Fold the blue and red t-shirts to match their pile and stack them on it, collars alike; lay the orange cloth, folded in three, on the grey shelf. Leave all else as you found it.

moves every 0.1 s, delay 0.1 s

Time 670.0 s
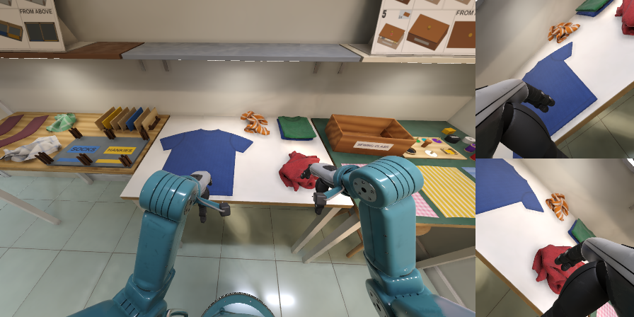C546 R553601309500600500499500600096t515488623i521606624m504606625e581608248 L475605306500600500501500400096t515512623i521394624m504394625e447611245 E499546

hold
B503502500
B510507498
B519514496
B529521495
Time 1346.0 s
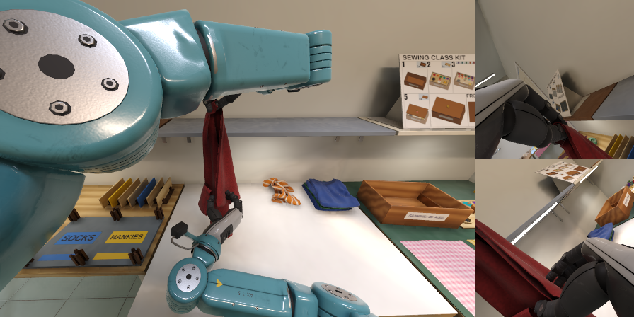C528 R487581337472500596596500528027t515524624i521565625m504566625e544599275 L484517347444577532567564462000t518456625i522447626m504456624e472506276 E500528

R498500499t500504500i500495500m500495500
R498500499t500504500i500495500m500495500
Rt500504500i500495500m500495500
R499500500t500505500i500495500m500495500
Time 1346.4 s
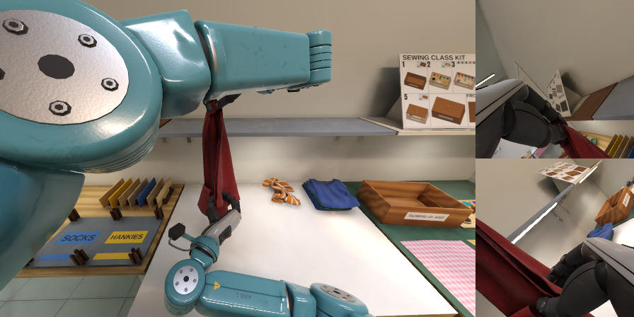C528 R486581336472500596596500528016t515528624i521559625m504560625e543599275 L484517347444577532567564462000t518456625i522447626m504456624e472506275 E500528

R499500500t500505500i500495500m500495500
Rt500505500i500495500m500495500
R499500500t500505500i500494500m500495500
Rt500505500i500494499m500495500
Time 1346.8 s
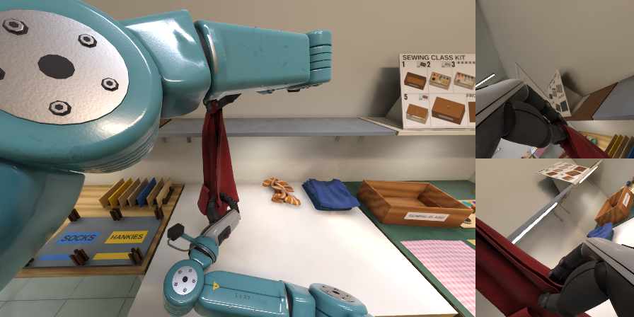C528 R486581336472500596596500528005t515534624i521554626m504555625e543599274 L484517347444577532567564462000t518456625i522447626m504456624e472506276 E500528

Rt500505500i500494499m500495500
Rt500506500m500494500
Rt500503499i500498499m500498499
Rt501516495i498490496m501494497
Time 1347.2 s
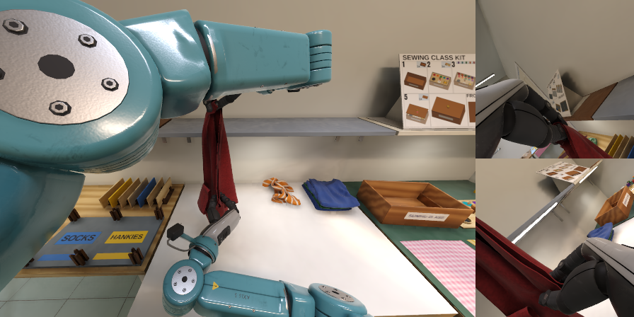C528 R486581336472500596596500528001t515535626i522551626m504551627e542599274 L484517347444577532567564462000t518456625i522447626m504456624e472506276 E500528

Rt502528489i497482492m501490494
Rt504536484i497476489m501487493
hold
hold
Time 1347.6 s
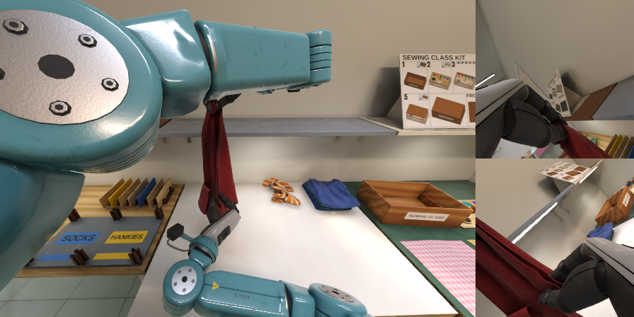C528 R486581336472500596596500528000t515535625i522549625m504551626e542599274 L484517347444577532567564462000t518456625i522447626m504456624e472506276 E500528

hold
hold
hold
hold
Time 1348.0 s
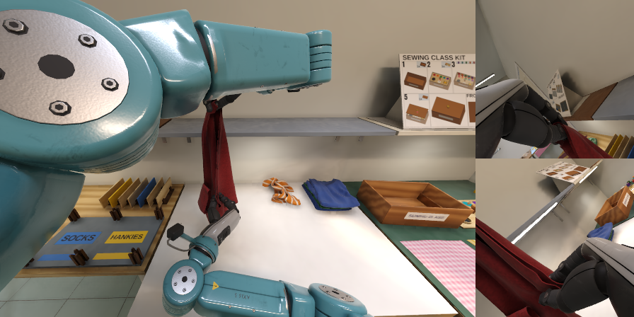C528 R486581336472500596596500528000t515535625i521549625m505551626e542599274 L484517347444577532567564462000t518456625i522447626m504456624e472506276 E500528

hold
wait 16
R504499498500498500500 L500500500500501500500
R508497497500496500500 L500500500500503500500
R512496495500493500500 L500500499500504500500
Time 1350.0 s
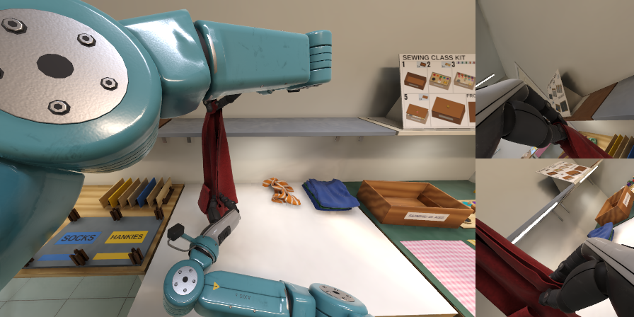C528 R487581336470500595595500530000t515535625i521549625m505551626e546600275 L484518347445577532566564461000t518456625i522447626m504456624e471505275 E500528

R514495494500492500500 L499499499500505500500e487493503
R515494494501491500500e527509494 L500499500500505500500e485494503
R516494495501491500500e526513488 L499500500499506500500e486495503
R516495495500492500500e526513487 L500500499499506500500
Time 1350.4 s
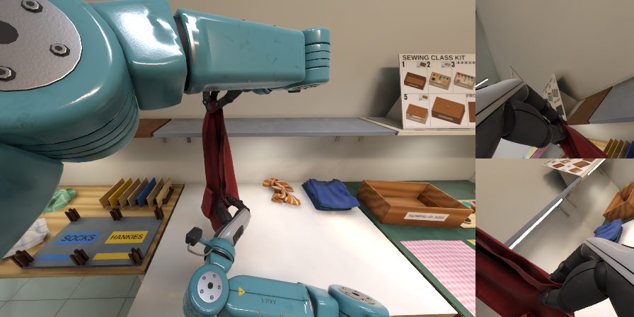C528 R492578333458500591591500542000t515535625i521549625m505551626e557603272 L484518347447577537563564456000t518456625i522447626m504456624e465502277 E500528

R516495494500492500500e527507492 L500500499500505500500
R516494494501491500500e529503495 L499500499500505500500e487498504
R515494495501491500500e527504492 L500500499500505500500e485499505
R512496496500493500500e520505490 L500500500500504500500e489500504
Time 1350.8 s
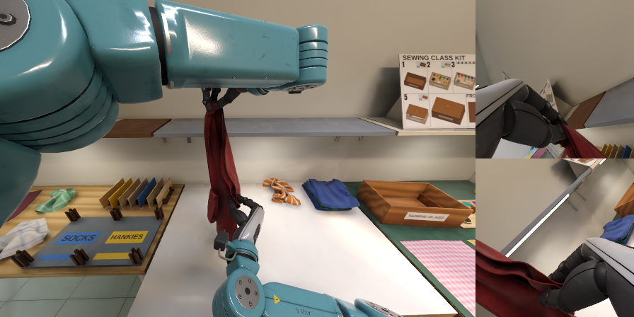C528 R499576330447500585585500553000t515535626i521549625m505551626e569606269 L484517347450577541559564451000t517456625i522447626m504456624e460501278 E500528

R508497496500496500500e513504491 L499500500500503500500e492500503
R504499498e506503495
R501499500
R500500500500500500500
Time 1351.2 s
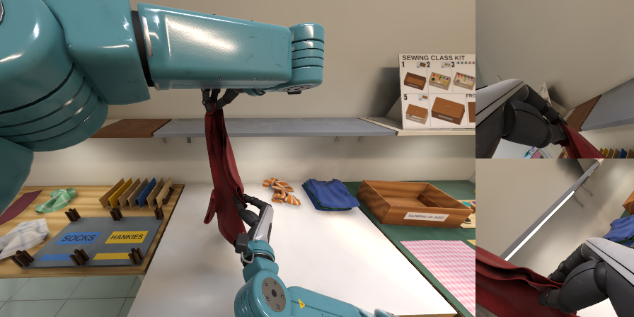C528 R502575329442500582582500558000t515535626i521549625m505551626e572607266 L484518347452577542557564449000t517456625i522447626m504456624e458501279 E500528

hold
R500500500
hold
hold
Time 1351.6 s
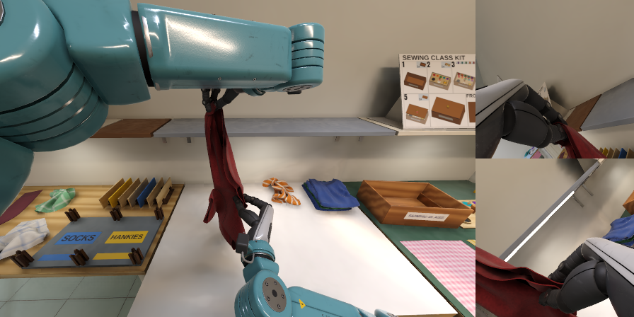C528 R502575329442500582582500558000t515535626i521549625m505551626e572607266 L484518347452577542557564449000t517456625i522447626m504456624e458501279 E500528

R501501501
hold
hold
hold
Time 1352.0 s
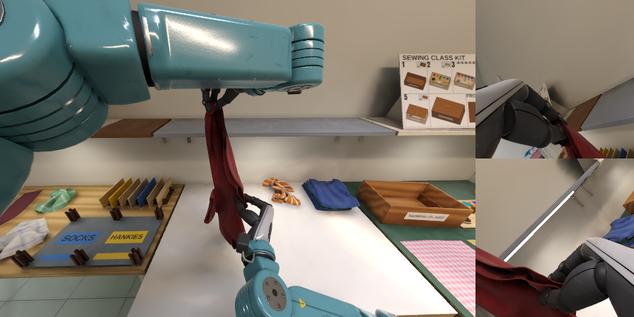C528 R502575329442500582582500558000t515535626i521549625m505551626e572607266 L484518347452577542557564449000t517456625i522447626m504456624e458501279 E500528

hold
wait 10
Lm501507496
hold
hold
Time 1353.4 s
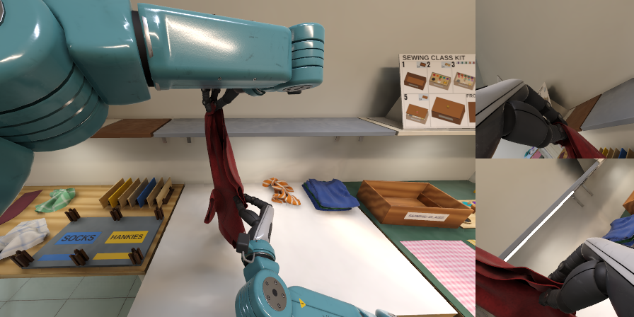C528 R502575329442500582582500558000t515535626i521549625m505551626e572607266 L484518347452577542557564449000t518456625i522447626m505456624e458501279 E500528

hold
Lm500508495
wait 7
R497501502
R493503503
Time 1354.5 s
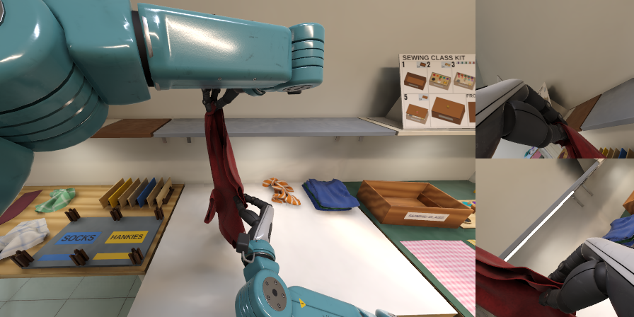C528 R502575330442500582582500558000t515535626i521549625m505551626e572607266 L484518347452577542557564449000t518456625i522447626m504456624e458501279 E500528

R490505504500501500500
R488506505
R487506506500501500500
R486506506
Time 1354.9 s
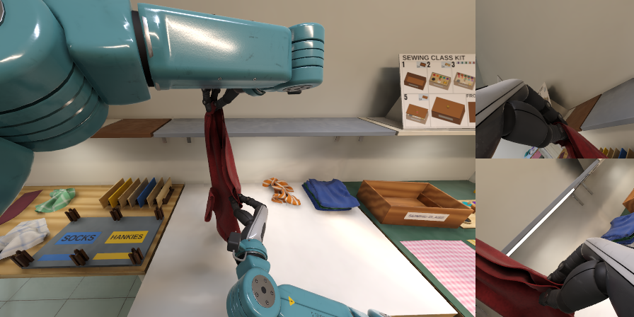C528 R497577332443500582582500557000t515535626i521549625m505551626e567607267 L484518347452577542557564449000t518456625i522447626m504456624e458501279 E500528

R486507506500501500500
R488506505e488498504
R490505504500501500500
R493504504
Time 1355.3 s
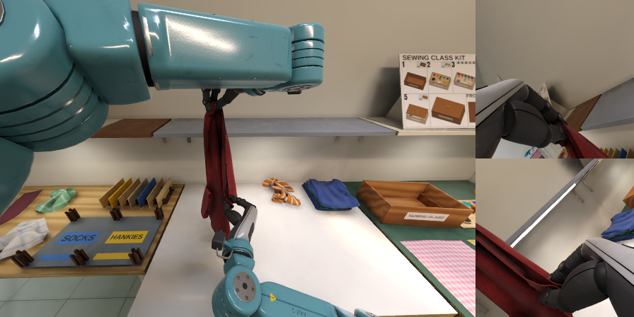C528 R492580334445500583583500555000t515535626i521549625m505551626e562607268 L484518347452577542557564449000t518456625i522447626m504456624e458501279 E500528

hold
hold
hold
hold
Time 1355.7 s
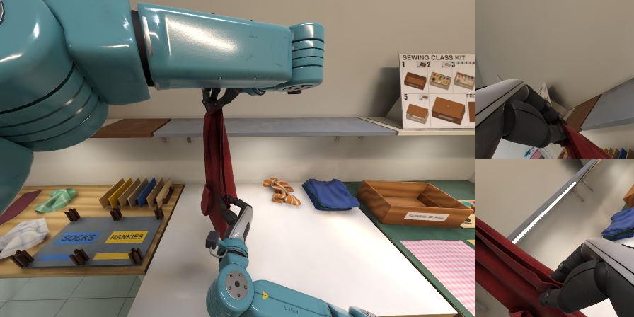C528 R490581335445500583583500555000t515535626i521549625m505551626e561607268 L484517347452577542557564449000t518456625i522447626m504456624e458501279 E500528

hold
Rt503529487i498484492m500491494
Rt501514494i500499499m500501497
Rt500500498i500509500m500510499
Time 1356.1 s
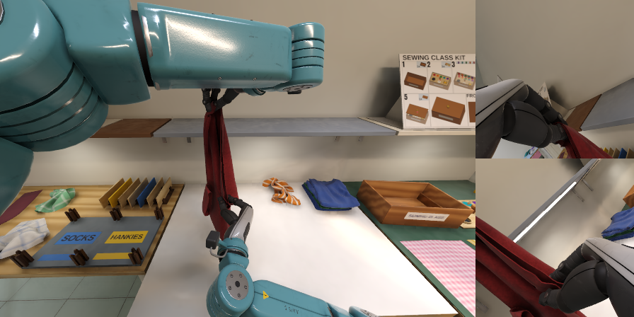C528 R490581335445500583583500555000t515536625i522550626m504551626e561607268 L484517347452577542557564449000t518456625i522447626m504456624e458501279 E500528

Rt500496499i499512500m500510499
Rt500494500i499513500m500509500
Ri500507500
Rt500498501i500501500m500501501
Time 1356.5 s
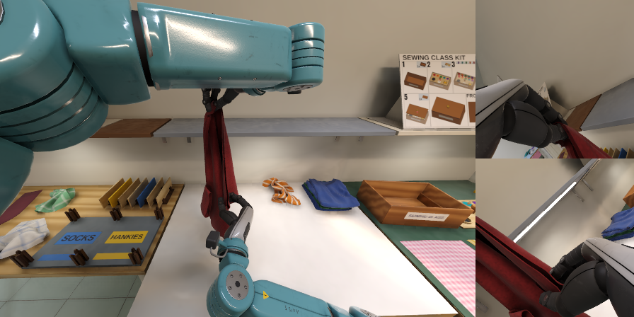C528 R491581335445500583583500555014t515533624i521562626m504562625e561607268 L484517347452577542557564449000t518456625i522447626m504456624e458501279 E500528

hold
hold
Rt500501500m500499500
hold
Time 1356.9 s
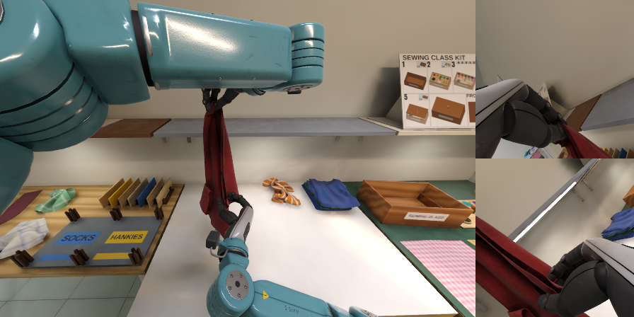C528 R491581335445500583583500555016t515531625i521562625m504562626e561607268 L484517347452577542557564449000t518456625i522447626m504456624e458501279 E500528

hold
hold
hold
hold
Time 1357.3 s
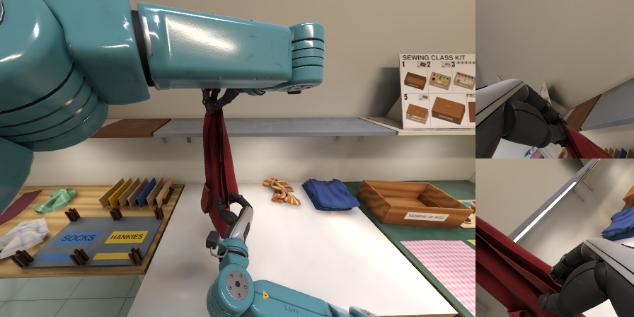C528 R491581335445500583583500555015t515532625i521562625m504562626e561607268 L484517347452577542557564449000t518456625i522447626m504456624e458501279 E500528

hold
hold
hold
hold
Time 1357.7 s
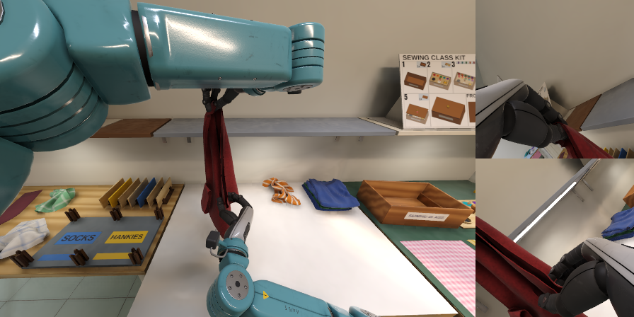C528 R491581335445500583583500555015t515532625i521562625m504562626e561607268 L484517347452577542557564449000t518456625i522447626m504456624e458501279 E500528

hold
hold
hold
hold
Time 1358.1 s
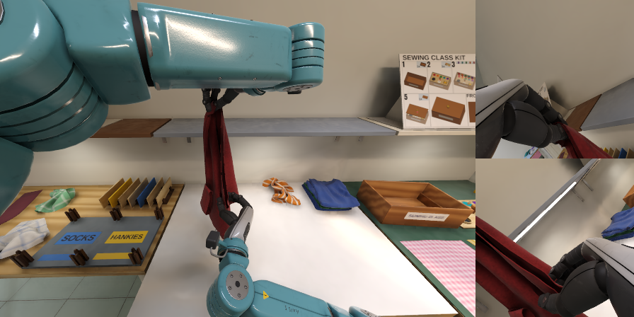C528 R491581335445500583583500555015t515532625i521562625m504562626e561607268 L484517347452577542557564449000t518456625i522447626m504456624e458501279 E500528

hold
hold
hold
hold
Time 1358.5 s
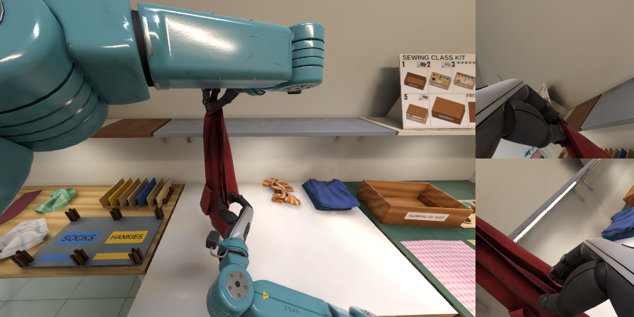C528 R491581335445500583583500555015t515532625i521562625m504562626e561607268 L484517347452577542557564449000t518456625i522447626m504456624e458501279 E500528

hold
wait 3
R500500499
R501500498
R501500498
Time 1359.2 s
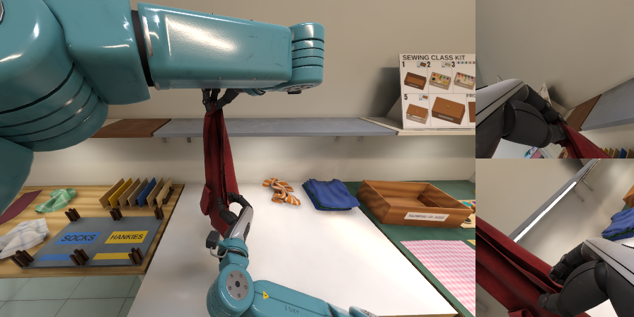C528 R491581335445500583583500555015t515532625i521562625m504562626e561607268 L484517347452577542557564449000t518456625i522447626m504456624e458501278 E500528

R502500497
R502500497
R502500497
R501500497
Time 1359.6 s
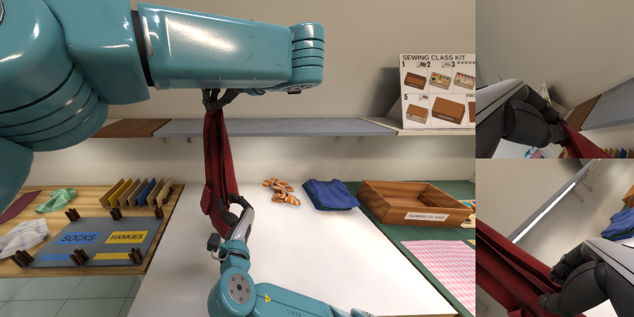C528 R491581333445500583583500555015t515532625i521562625m504562626e561608267 L484517347452577542557564449000t518456625i522447626m504456624e458501279 E500528

R501500497
R501500498
R501500498
hold
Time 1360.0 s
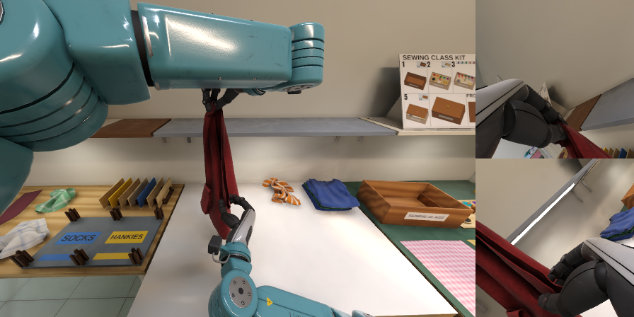C528 R492581332445500583583500555015t515532625i521562625m504562626e562608267 L484517347452577542557564449000t518456625i522447626m504456624e458501279 E500528

hold
hold
R501500499t500506500i500495500m500494500
hold
R501500499t500506500i500494500m500494500
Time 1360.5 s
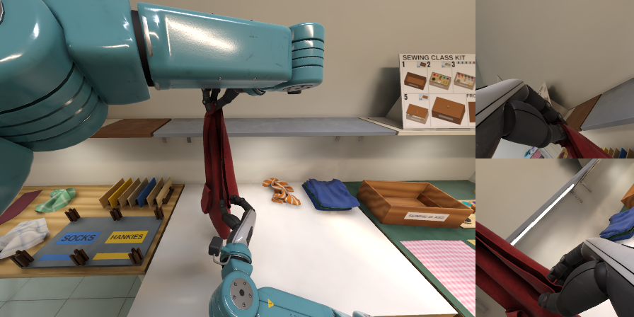C528 R492581332445500583583500555007t515536625i521559626m504558626e562608266 L484517347452577542557564449000t518456625i522447626m504456624e458501279 E500528

R501500499t500506500i500494500m500494500
Rt500506500i500494500m500494500
Rt500506500i500494500m500494500
Rt500507499i500493498m500493499
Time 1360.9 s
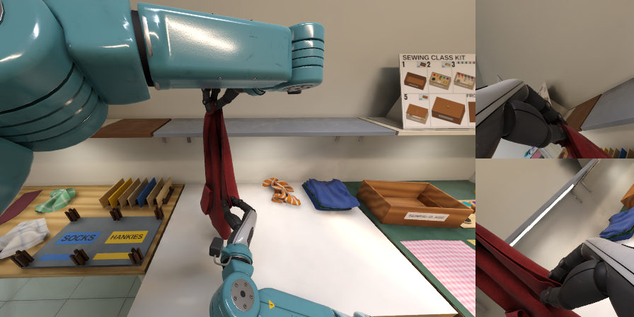C528 R492581332445500583583500555000t515539626i521554627m504552627e562608266 L484517347452577542557564449000t518456625i522447626m504456624e458501279 E500528

Rt500509497m500496498
Rt501521492i498486495m501492496
Rt503532485i497479490m501489493
Rt503536482i497476488m501488493
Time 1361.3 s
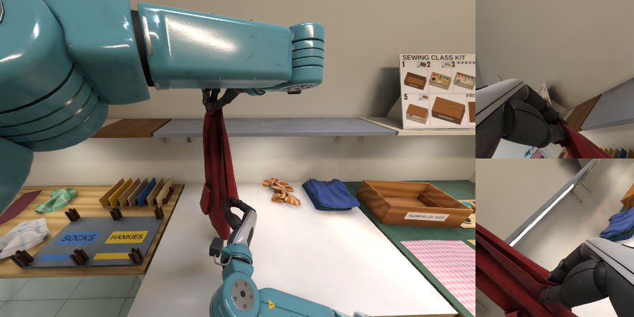C528 R492581332445500583583500555000t515540626i521552626m504550626e562608266 L484517347452577542557564449000t518456625i522447626m504456624e458501279 E500528

Rt504535483
Ri497477489
hold
hold
hold
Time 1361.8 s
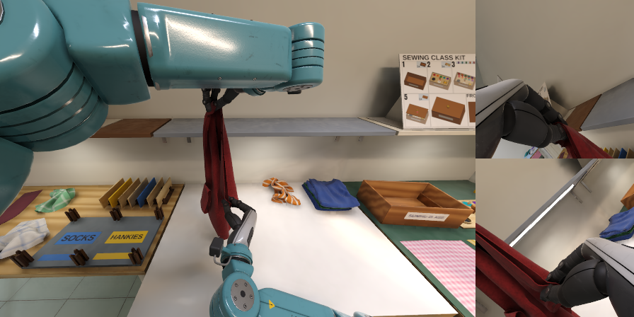C528 R492581332445500583583500555000t516541625i521552626m504548625e562608266 L484517347452577542557564449000t518456625i522447626m504456624e458501279 E500528

hold
R500500499
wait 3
R505496499500499500500 L500500499500503500500
R511493497500497500500 L499500498500506500500e486498503
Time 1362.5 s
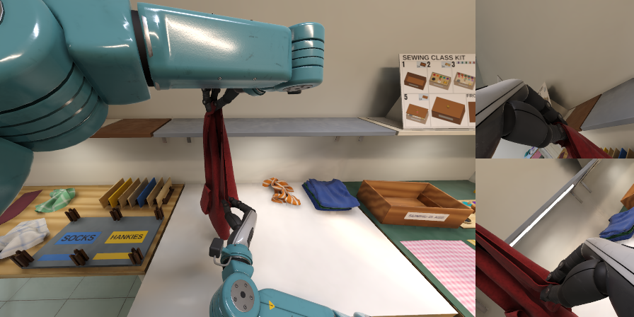C528 R493581331445500583583500555000t516541625i521552626m504548625e563608266 L484518347452577543557564449000t518456625i522447626m504456624e457501279 E500528

R517490495500495500500 L498499497500508500500
R521488494500493500500e531494501 L497499496500510500500
R524486494500493500500e534492501 L497500496500511500500
R523486494500493500500e533491499 L497500496500510500500e479491495
